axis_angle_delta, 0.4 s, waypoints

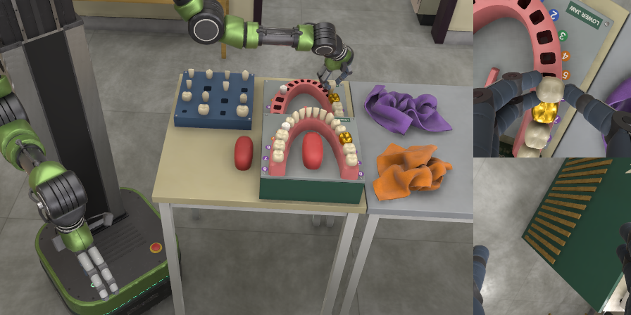R 617 -220 162, 53 0 -85, 85 0 53, 126, tips 0 -75 146, 12 74 147, -12 74 147. L 377 750 98, -20 14 -97, 36 93 6, 19, tips 0 18 144, 12 -18 146, -12 -18 146. Base. Camera 1276 -369 1153, -55 44 -71, 62 79 1

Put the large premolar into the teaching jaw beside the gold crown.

right position: 0.0 0.0 0.0; rotation: 1.00 -0.08 -0.01 0.1
left position: -0.1 0.0 -2.9; rotation: 0.69 0.71 0.12 0.4; gripper: 0.5; thumb: 0.0 -1.3 -0.5; index: 0.0 1.2 -0.4; middle: 0.0 1.2 -0.4
base: 0.0 0.0 0.0
